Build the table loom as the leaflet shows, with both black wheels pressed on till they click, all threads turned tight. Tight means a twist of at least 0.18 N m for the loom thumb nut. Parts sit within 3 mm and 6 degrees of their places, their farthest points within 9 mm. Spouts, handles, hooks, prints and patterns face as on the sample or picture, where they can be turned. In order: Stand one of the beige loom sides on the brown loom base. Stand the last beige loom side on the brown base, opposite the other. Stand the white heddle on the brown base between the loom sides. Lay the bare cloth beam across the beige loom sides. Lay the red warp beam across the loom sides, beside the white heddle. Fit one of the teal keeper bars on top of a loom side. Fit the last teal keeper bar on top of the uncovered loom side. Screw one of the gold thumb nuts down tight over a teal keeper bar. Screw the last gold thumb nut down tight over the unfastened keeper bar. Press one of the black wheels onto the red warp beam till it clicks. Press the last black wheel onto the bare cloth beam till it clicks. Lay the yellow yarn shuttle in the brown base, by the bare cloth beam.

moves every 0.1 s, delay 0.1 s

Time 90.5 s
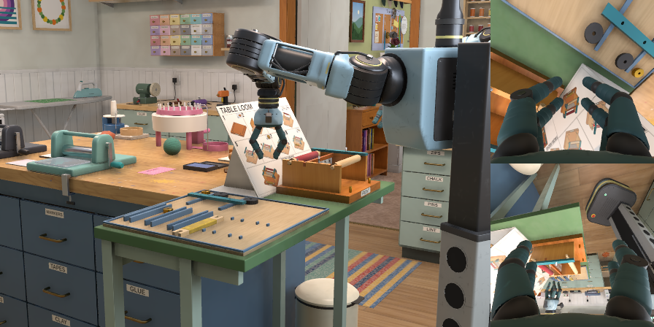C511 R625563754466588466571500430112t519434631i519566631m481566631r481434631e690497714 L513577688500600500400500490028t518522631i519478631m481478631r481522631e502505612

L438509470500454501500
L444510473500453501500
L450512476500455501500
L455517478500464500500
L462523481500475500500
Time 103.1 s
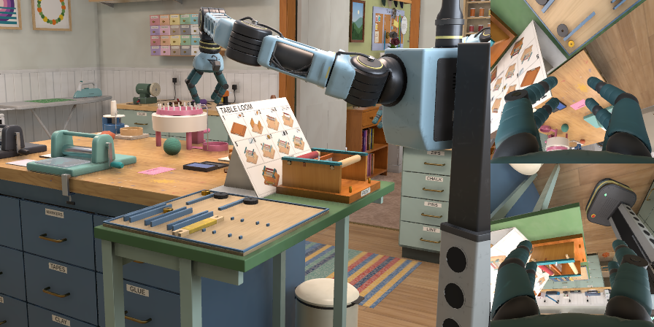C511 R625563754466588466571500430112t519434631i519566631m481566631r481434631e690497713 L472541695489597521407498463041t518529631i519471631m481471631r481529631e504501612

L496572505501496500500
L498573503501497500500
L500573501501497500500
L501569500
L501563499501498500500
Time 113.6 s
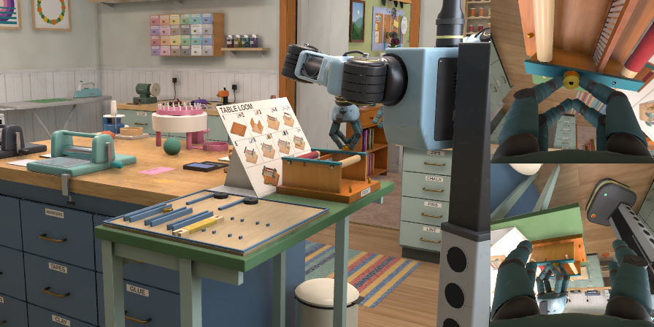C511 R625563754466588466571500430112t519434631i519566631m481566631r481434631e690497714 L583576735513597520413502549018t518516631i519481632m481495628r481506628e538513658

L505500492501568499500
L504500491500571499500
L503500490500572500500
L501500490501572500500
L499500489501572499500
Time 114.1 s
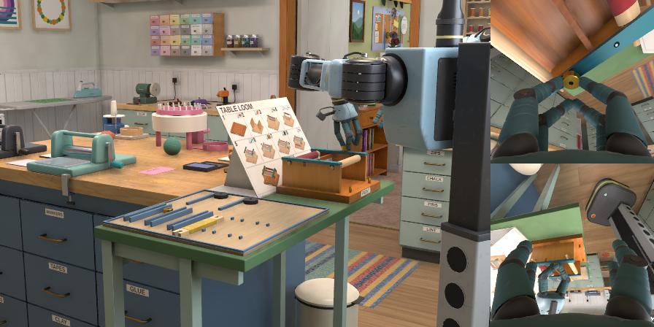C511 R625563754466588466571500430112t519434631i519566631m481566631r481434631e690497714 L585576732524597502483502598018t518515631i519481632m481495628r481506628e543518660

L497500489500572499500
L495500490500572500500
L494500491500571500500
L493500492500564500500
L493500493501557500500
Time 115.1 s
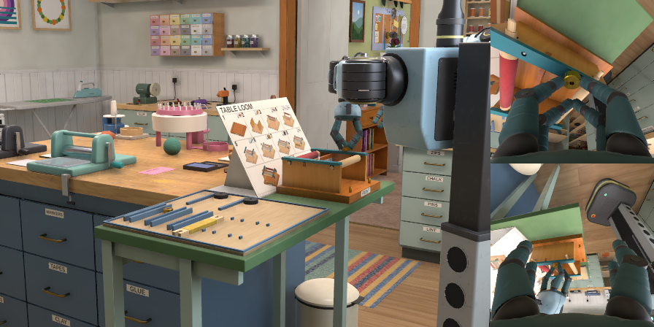C511 R625563754466588466571500430112t519434631i519566631m481566631r481434631e690497714 L581576727495597476599502484018t518516631i519482632m481495628r481506628e569521665

L491500503500572500500
L492500504500572500500
L493500505500571500500
L495500506500570500500
L497500506500566500500
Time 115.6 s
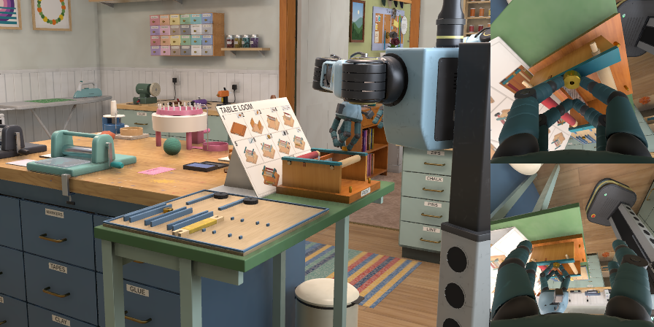C511 R625563754466588466571500430112t519434631i519566631m481566631r481434631e690497714 L577576730476597493535502406018t519517631i519483631m481495628r481506628e557519664

L499500506500558500500t500488496i500520491m500510495r500490495
L499500503500540500500t500496499i500507498m500503499r500497499
L499500502500523500500t500501500i500499500m500499500r500501500
L499500500t500503500i500497500m500497500r500503500
Lt500505500i500495500m500495500r500505500
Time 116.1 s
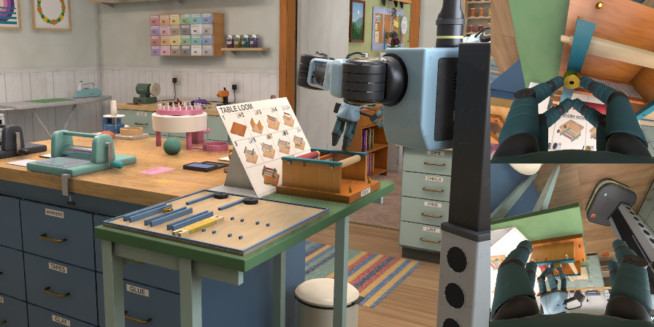C511 R625563754466588466571500430112t519434631i519566631m481566631r481434631e690497714 L577576732477597511462502407020t519517631i519481632m481494628r481507628e548517662

Lt500510500i500491500m500485502r500514502
Lt500507500i500494499m500485502r500514502
Lt500503500i500497499m500487502r500512502
Lm500492501r500507501
Li500501500r500504501
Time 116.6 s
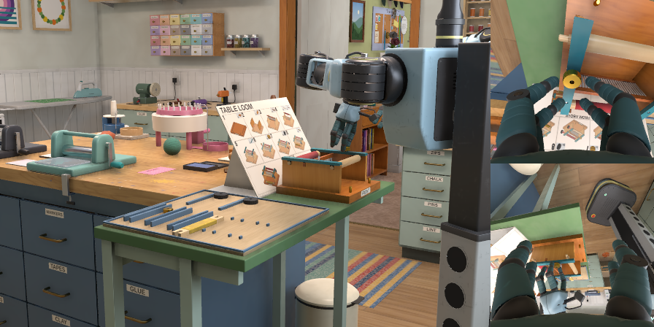C511 R625563754466588466571500430112t519434631i519566631m481566631r481434631e690497713 L577576733478597512460502408036t519526631i519474631m481478630r481522630e548517662

L499499498500498499500
L499498497500486498500r500502500
L499497495499471498500
L499497492499453497500r500501500
L500497490500440496500
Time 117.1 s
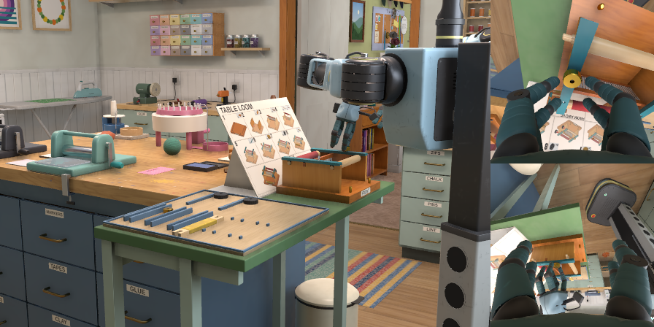C511 R625563754466588466571500430112t519434631i519566631m481566631r481434631e690497713 L576576732478597508473502404035t519526631i519474631m481475631r481525631e549517662

L501498489501432496500
L503499489501429496500
L504500489502428497500
L506500490502428497500
L508500492503427498500
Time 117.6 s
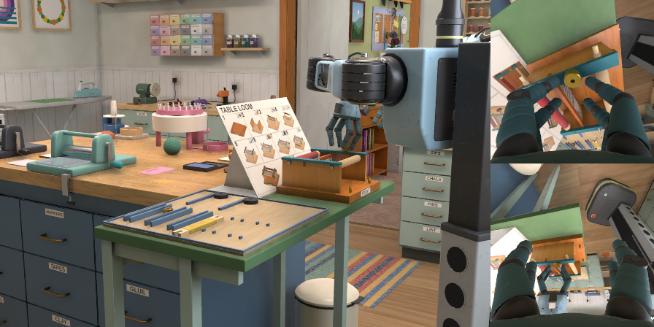C511 R625563754466588466571500430112t519434631i519566631m481566631r481434631e690497713 L578575728487599489571501430035t519526631i519474631m481475631r481526631e554519663

L509500494503427498500
L510500496504427499500
L510499498504428500500
L510499500504428501500
L509499502503428501500
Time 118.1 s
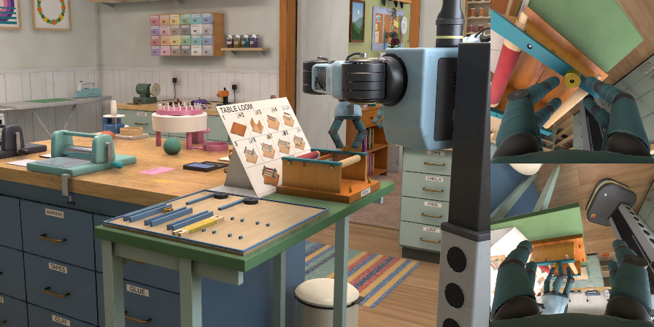C511 R625563754466588466571500430112t519434631i519566631m481566631r481434631e690497713 L582576727502599489596501529035t519526631i519474631m481475631r481526631e550520662

L508500504503427501500
L506500506502427501500
L504500507501427501500
L502499509500427500500
L500499509500427500500
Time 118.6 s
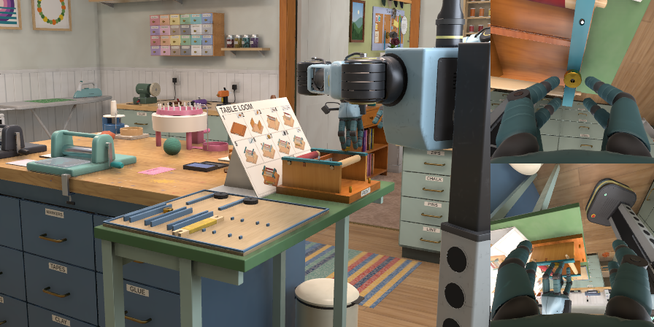C511 R625563754466588466571500430112t519434631i519566631m481566631r481434631e690497713 L585576730508600498521500598035t519526631i519474631m481475631r481526631e548520662

L498499509500428500500
L495499508500428500500
L493499506500428500500
Re497500501 L491499505501427500500e501502500
L490500503501427500500
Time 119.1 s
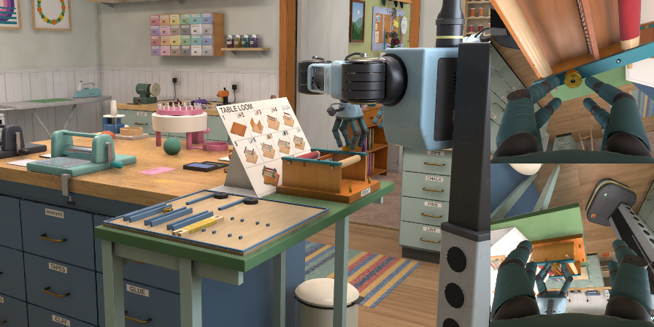C511 R625563754466588466571500430112t519434631i519566631m481566631r481434631e690497713 L584576734506600505432501573035t519526631i519474631m481475631r481526631e548520662

L489501501500427500500
L489501499500429500500
L490502497500434500500
L492502496501442500500t500494500i500506500m500505500r500494500
L494502496501459500500t500488500i500512500m500511500r500488500
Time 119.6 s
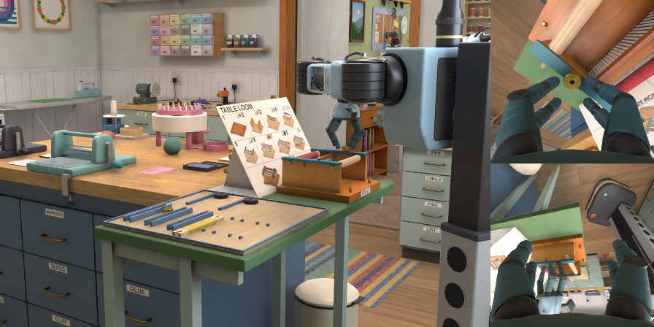C511 R625563754466588466571500430112t519434631i519566631m481566631r481434631e690497713 L580576735498600508405500469035t519526631i519475631m481475631r481525631e547520661

L496501496500475500500t500488500i500512500m500511500
Lt500494500r500492500
L499500498t500497498i500506497m500503498r500497498
Lt500492495i500515493m500509495r500491495
Lt500486493i500523489m500516492r500484491
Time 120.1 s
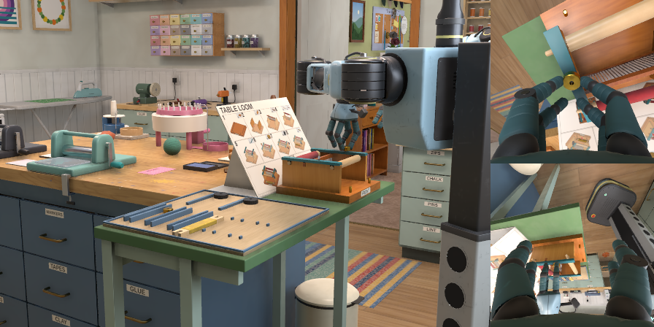C511 R625563754466588466571500430112t519434631i519566631m481566631r481434631e690497713 L578577735495600507418500443021t519518632i519481632m481486630r481514631e547520661

Li500521490m500514493r500486493
Lt500485494i500523490m500511495r500489495
L500499498500507500500m500509496
L502499500500521500500
L505499501500538500500
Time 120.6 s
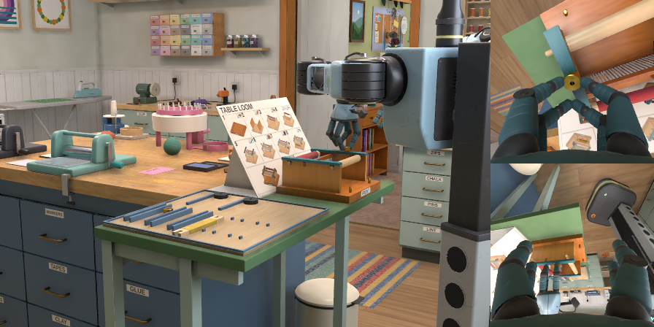C511 R625563754466588466571500430112t519434631i519566631m481566631r481434631e690497713 L579577735496600507417500444018t519517630i519482631m481494626r481506626e547520661

L508499500500554500500
L510499499500564500500
L511499498500569500500
L511499496500571500500
L510499493501571499500
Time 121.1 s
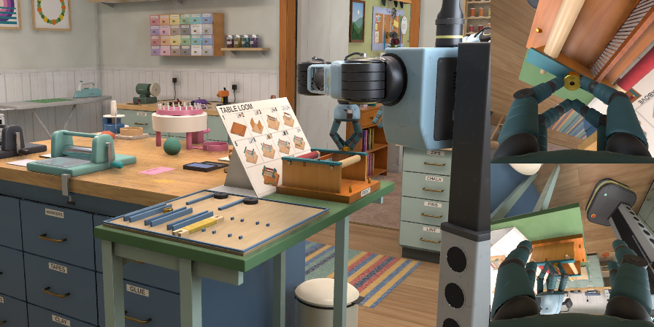C511 R625563754466588466571500430112t519434631i519566631m481566631r481434631e690497713 L582577736501600508401500516018t519517630i519483631m481494627r481506626e548521662

L509499491501571499500
L507500490500571500500
L505500489500572500500
L503499488500572500500
L501499487500571500500
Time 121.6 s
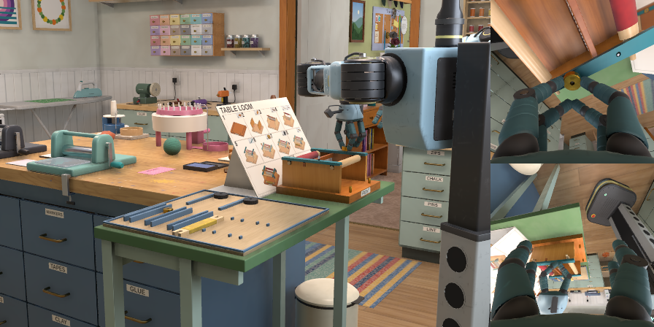C511 R625563754466588466571500430112t519434631i519566631m481566631r481434631e690497713 L585577732508600502475500597018t519517630i519483631m481494627r481506626e548522662

L499500487500571500500
L497500488500571500500
L495499489500572500500
L493499490500572500500
L491500492500572500500
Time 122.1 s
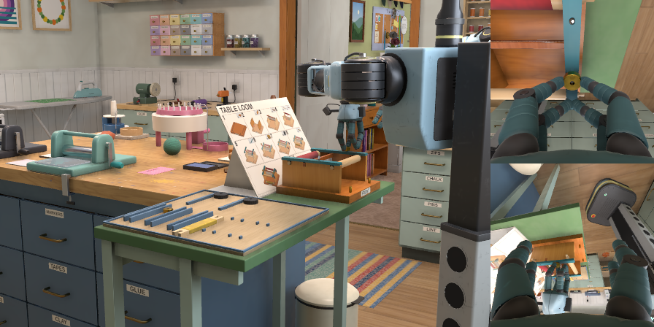C511 R625563754466588466571500430112t519434631i519566631m481566631r481434631e690497713 L584577728505600494571500570018t519517630i519483631m481494627r481506626e548521662

L490500493500571500500
L489499496500571500500
L489499498500571500500
L489500500500572500500
L490500502500572500500
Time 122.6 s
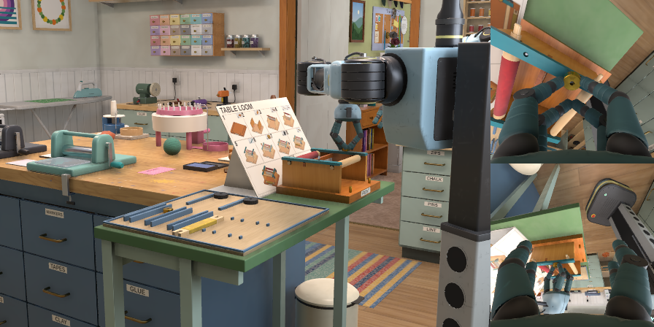C511 R625563754466588466571500430112t519434631i519566631m481566631r481434631e690497713 L580577727499600492599500484018t519517630i519483631m481494627r481506626e548521662

L491499504500572500500
L493499506500571500500
L495500507500571500500
L497500508500568500500
L499499507500563501500
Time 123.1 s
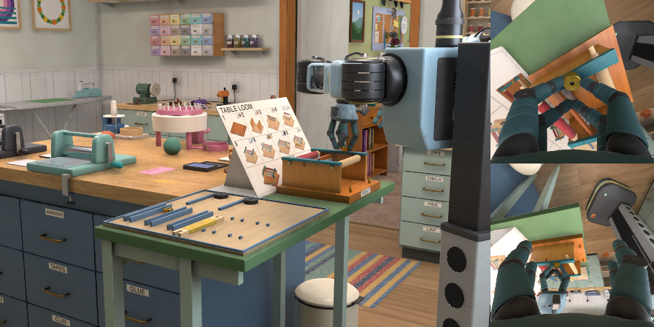C511 R625563754466588466571500430112t519434631i519566631m481566631r481434631e690497713 L577577730492600498525500403018t519517630i519482631m481494627r481506626e548520662

L500499506500550501500t500493498i500512496m500504498r500496498
L500499503500532500500t500499500i500499500m500499500r500499500
L500499501500516500500t500502500i500498500m500498500r500502500
L500500499t500504500i500496500m500496500r500504500
Lt500508500i500493500m500489502r500512502
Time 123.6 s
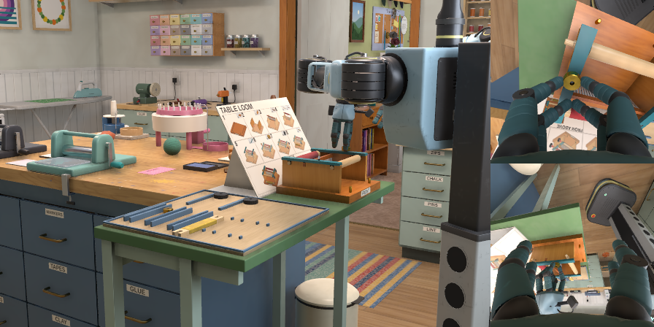C511 R625563754466588466571500430112t519434631i519566631m481566631r481434631e690497713 L577577732492600502471500404022t519518631i519481631m481492627r481507627e548519662

Lt500508500m500487503r500514503
Lt500504500i500496500m500487503r500513503
Lm500491502r500509502
L499499497500497500500r500506502
L499497496500485500500m500497501
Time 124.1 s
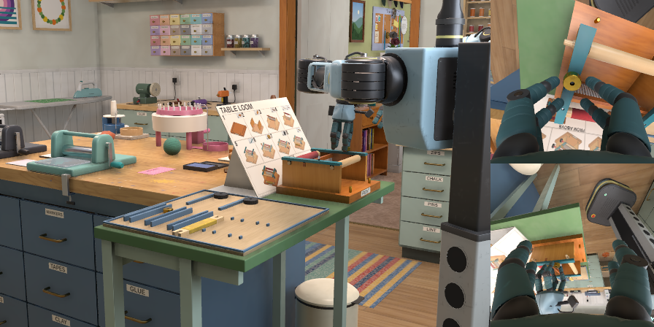C511 R625563754466588466571500430112t519434631i519566631m481566631r481434631e690497713 L577577733492600503469500405036t519526631i519474631m481477630r481522630e548519662

L499496494501470500500m500498501
L499496491501453500500
L500496489500440500500r500501500
L502497488500432500500
L504498488500428500500
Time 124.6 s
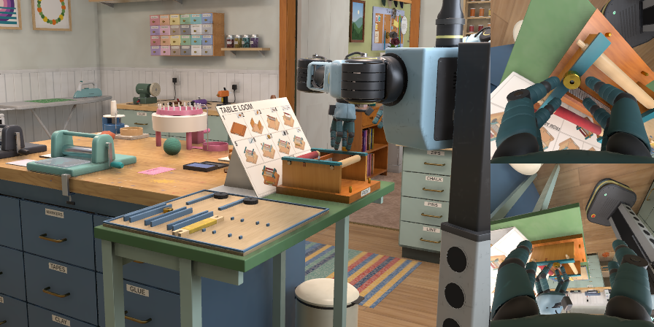C511 R625563754466588466571500430112t519434631i519566631m481566631r481434631e690497713 L577576730492600498526500404036t519526631i519474631m481475631r481525631e548519662

L506499489500427500500
L508500491500427500500
L509500493500427500500
L510499496500427500500
L510499498500427500500
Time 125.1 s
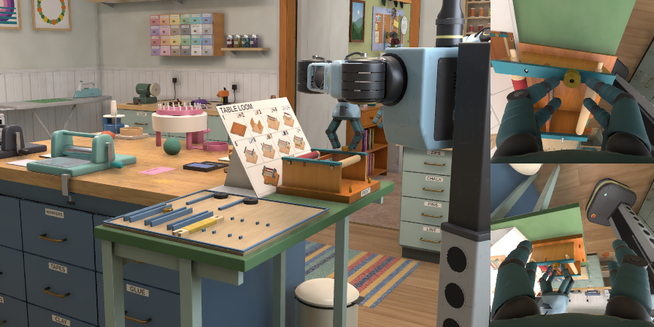C511 R625563754466588466571500430112t519434631i519566631m481566631r481434631e690497713 L580576727497600492594500466036t519526631i519474631m481475631r481526631e548520662

L510499500500427500500
L509499502500427500500
L508499504501427500500
L507500506501427500500
L505500507500427500500
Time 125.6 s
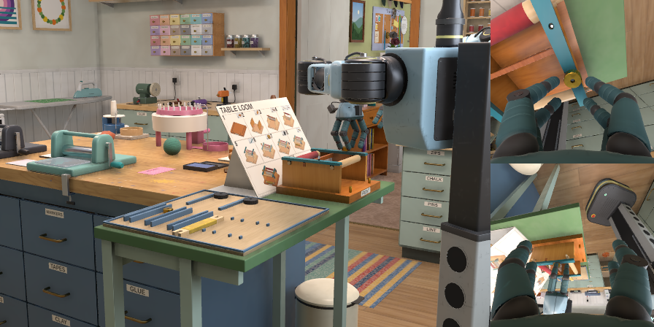C511 R625563754466588466571500430112t519434631i519566631m481566631r481434631e690497713 L584576728506600494567500574036t519526631i519474631m481475631r481526631e548520662

L503499509500427500500
L501499509500427500500
L498499509500427500500
L496499508500427500500
L494499507501427500500
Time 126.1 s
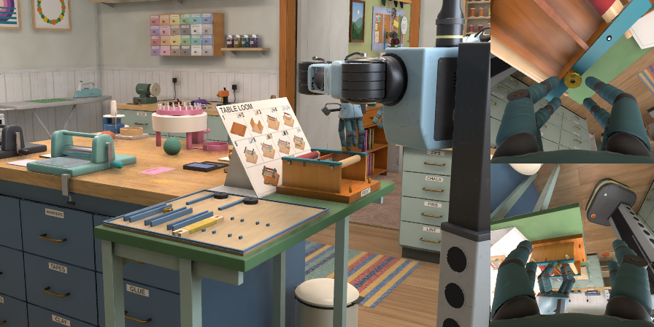C511 R625563754466588466571500430112t519434631i519566631m481566631r481434631e690497713 L586576732508600501477500597036t519526631i519474631m481475631r481526631e548520662

Re497501501 L492499506501427500500e501502500
L490499504501427500500
L489500502500427499500
L489501500500427499500
L489501498500428500500
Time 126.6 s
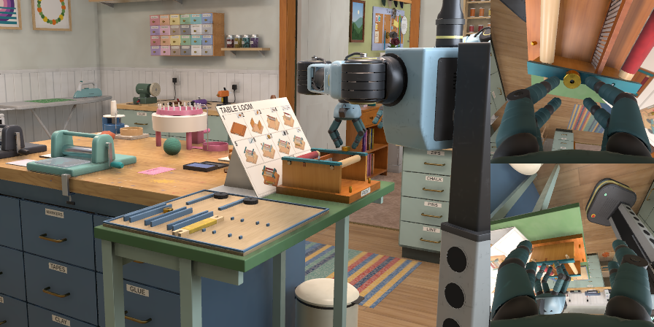C511 R625563754466588466571500430112t519434631i519566631m481566631r481434631e690497713 L582576735502600508403500526036t519526631i519474631m481475631r481526631e548520662

L490502496500433500500
L492502495500441500500t499495501i500506500m500506500r500494500
L494502495500459500500t499489501i500512500m500512500r500488500
L496501496500476500500t500489500i500512500m500512500r500488500
L498500497500489500500t500493500i500506500m500506500r500494500
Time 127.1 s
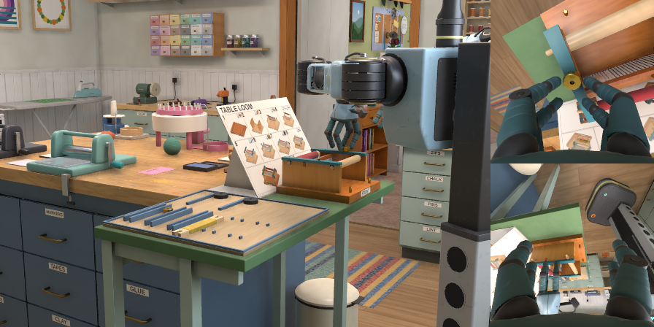C511 R625563754466588466571500430112t519434631i519566631m481566631r481434631e690497713 L578577735495600506421500439026t518521631i519479631m481479631r481521631e548520662

Lt500497498i500507497m500504498r500495498
Lt500491496i500516493m500511494r500489494
Lt500486493i500524488m500518490r500482490
Lt500487494i500522490m500515492r500485492
Lt500485494i500524490m500511495r500489495
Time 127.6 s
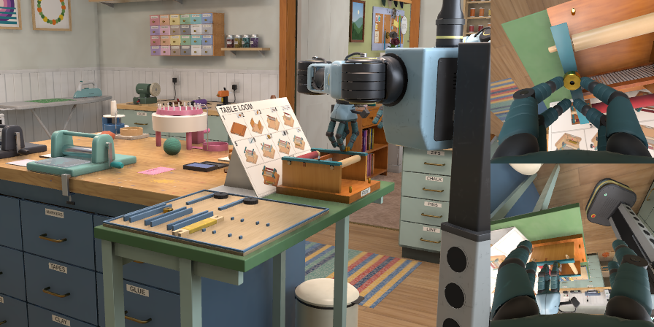C511 R625563754466588466571500430112t519434631i519566631m481566631r481434631e690497713 L578577735495600506427500432019t518517631i519482631m481494627r481507627e548520662

L500499498501508500500
L502499500501522500500
L505499501500539500500
L507499501500555500500
L509499500500565500500
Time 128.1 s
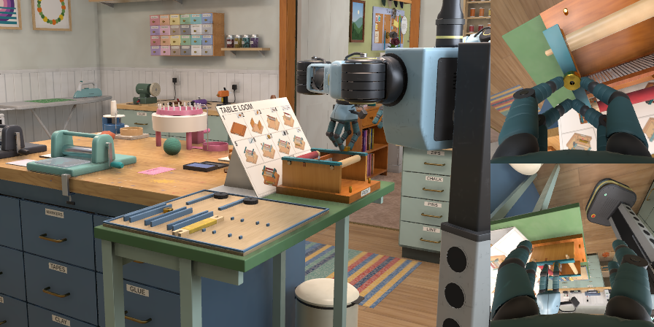C511 R625563754466588466571500430112t519434631i519566631m481566631r481434631e690497713 L579577735496600507414501449019t519517630i519482631m481494627r481506627e547520661

L511499499500571500500
L511499496500573500500
L510500494500573500500
L509500492500573500500
L508500490500573500500
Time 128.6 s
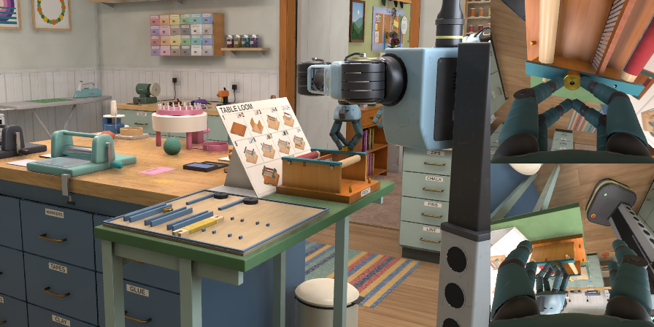C511 R625563754466588466571500430112t519434631i519566631m481566631r481434631e690497713 L583577735504600507411501545019t519517630i519482631m481494627r481506627e548521662

L506499489501573500500
L504499488501573500500
L501500487500573500500
L499500487500573500500
L497500488500573500500
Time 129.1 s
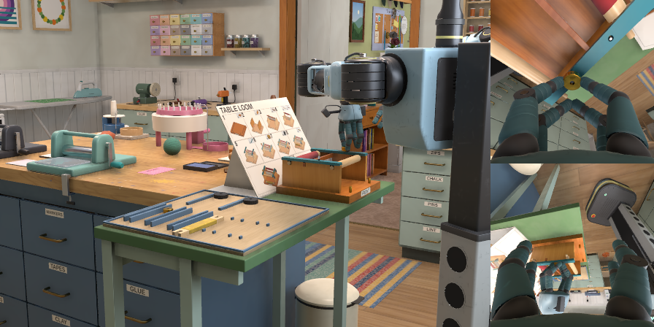C511 R625563754466588466571500430112t519434631i519566631m481566631r481434631e690497713 L586577731508600499508500600018t519517630i519482631m481494627r481506627e548522662

L495500489500573500500
L493499490500573500500
L491499492500573500500
L490500494500573500500
L489500496500574500500
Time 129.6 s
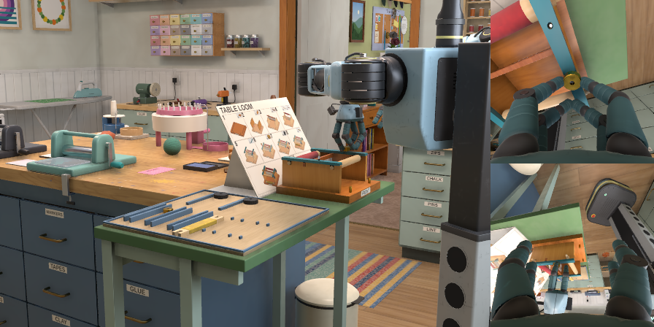C511 R625563754466588466571500430112t519434631i519566631m481566631r481434631e690497713 L583577727503600493586501550019t519517630i519482631m481494627r481506627e548521662

L488500498500574500500
L489500500500573500500
L489499503500573500500
L491499505499573500500i500524489
L492500506500573500500
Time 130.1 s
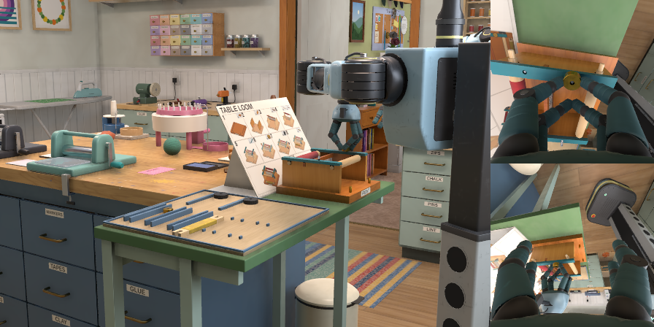C511 R625563754466588466571500430112t519434631i519566631m481566631r481434631e690497713 L578577728495600494579501439019t519517630i519482631m481494627r481506627e547520662

L494500508500573500500
L496500508500570500500
L498499508500564500500
L500499506500551500500t500493498i500513496m500505498r500495498
L500500503500532500500t500499500i500499500m500499500r500499500
